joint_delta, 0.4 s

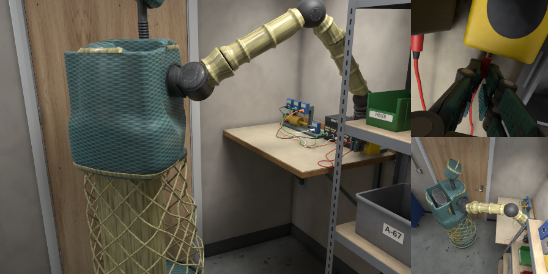R joints 147 49 -36 89 -19 -38 2, 498 -842 40, -2 2 -100, -69 -73 0, 10. Torso joints 690. Base. Camera -1252 -855 564, 88 39 -28, 41 -91 -2

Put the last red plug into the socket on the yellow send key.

R505498496502500506499490 B500500500
